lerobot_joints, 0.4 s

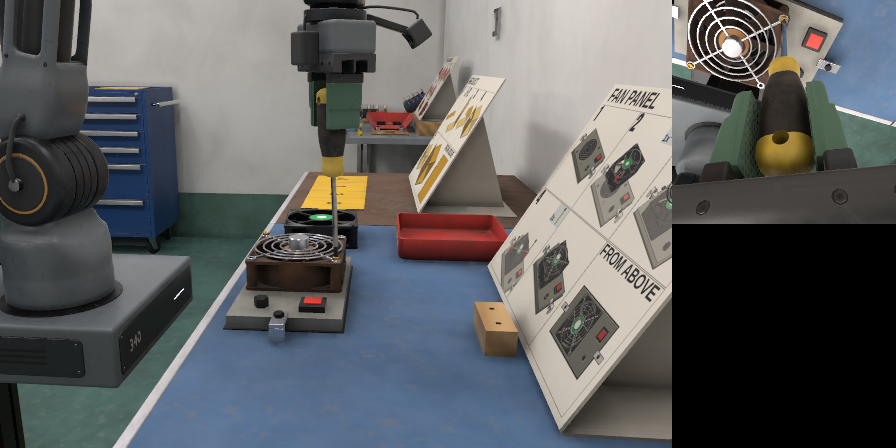R joints 7 2 100 0 78 -39, 440 -49 230, 0 0 -100, 53 -85 0, 31. Torso joints 398. Base. Camera 503 -768 288, -8 97 -25, 100 9 1
{"j1.pos": 7.3, "j2.pos": 2.0, "j3.pos": 100.4, "j4.pos": -0.1, "j5.pos": 77.6, "j6.pos": -39.0, "grip.pos": 33, "t1.pos": 398.5, "forward.pos": 0.0, "left.pos": 0.0, "turn_left.pos": 0.0}

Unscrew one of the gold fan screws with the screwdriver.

{"j1.pos": 7.4, "j2.pos": 2.3, "j3.pos": 100.6, "j4.pos": -0.1, "j5.pos": 77.3, "j6.pos": -55.6, "grip.pos": 23, "t1.pos": 398.2, "forward.pos": 0.0, "left.pos": 0.0, "turn_left.pos": 0.0}
